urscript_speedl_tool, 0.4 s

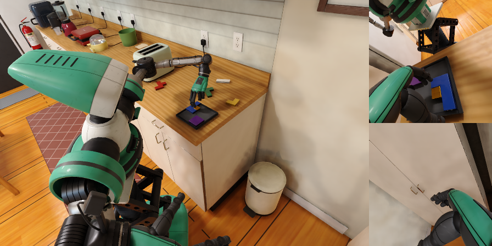R -15 407 176, 66 36 66, 67 12 -73, 96, tips 15 -12 123, 21 106 124, 4 106 125, -13 107 122, -28 104 102. L -2 674 944, 0 100 0, 54 0 84, 78, tips 15 1 124, 24 -92 125, 6 -92 125, -10 -40 66, -21 -39 59. Base. Camera 737, -8 66 75, 99 11 0

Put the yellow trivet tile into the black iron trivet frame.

speedl(in_tool([0.000, 0.000, 0.000, 0.00, 0.00, 0.00]), a=5) # right
rq_move(0) # right
set_thumb([0.000, 0.000, 0.000]) # right
set_index([0.000, 0.000, 0.000]) # right
set_middle([0.000, 0.000, 0.000]) # right
set_ring([0.000, 0.000, 0.000]) # right
set_little([0.000, 0.000, 0.000]) # right
speedl(in_tool([-0.079, 0.046, -0.027, 0.00, -0.01, -1.34]), a=5) # left
rq_move(66) # left
set_thumb([0.001, -0.012, 0.001]) # left
set_index([0.000, 0.003, 0.000]) # left
set_middle([0.000, 0.003, 0.000]) # left
set_ring([0.000, 0.000, 0.000]) # left
set_little([0.000, 0.000, 0.000]) # left
set_base([0.000, 0.000, 0.000])
